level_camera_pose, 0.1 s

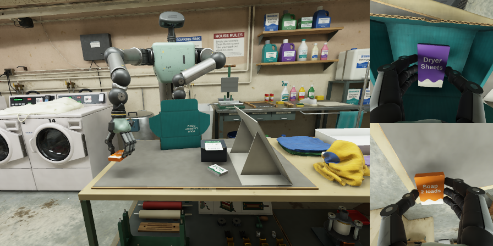R -290 297 731, -5 99 -15, 96 0 -27, 51, tips 0 -35 145, 23 33 146, 0 33 146, -23 33 147. L -37 327 1040, 0 100 1, 100 0 9, 53, tips 0 36 145, 23 -34 147, 0 -34 146, -23 -34 146. Base. Camera 1222, -1 24 97, 100 4 0
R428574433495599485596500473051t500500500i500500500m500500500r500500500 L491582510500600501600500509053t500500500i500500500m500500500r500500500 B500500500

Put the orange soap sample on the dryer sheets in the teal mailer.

R428574433495599485596500473036t500510498i500494499m500494499r500494499 L491590510499600500600501509038t500491498i500507499m500505499r500505499
